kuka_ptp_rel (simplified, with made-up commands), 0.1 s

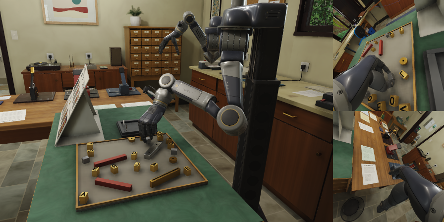R joints 93 72 -43 122 75 -108 27, 340 -401 312, 0 0 -100, 97 -26 0, 96, tips 15 -12 123, 21 106 124, 4 106 125, -13 107 122, -28 104 102. L joints 78 34 -104 115 -4 -101 83, 401 284 34, 0 0 -100, -59 -81 -1, 8, tips 15 -29 124, 15 -61 125, 6 -44 70, -10 -40 62, -21 -39 56. Torso joints 582. Base. Camera 297 1156 446, 3 -95 -32, -100 -4 2

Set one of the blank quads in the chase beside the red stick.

L: PTP_REL {A1 -2.30, A2 0.48, A3 3.61, A4 1.51, A5 1.05, A6 -2.66, A7 -1.40}
L: GRIP(0.0)
L: SET_middle({middle_x 0.1, middle_y -0.2, middle_z -1.5})
L: SET_ring({ring_x 0.1, ring_y 0.1, ring_z -1.5})
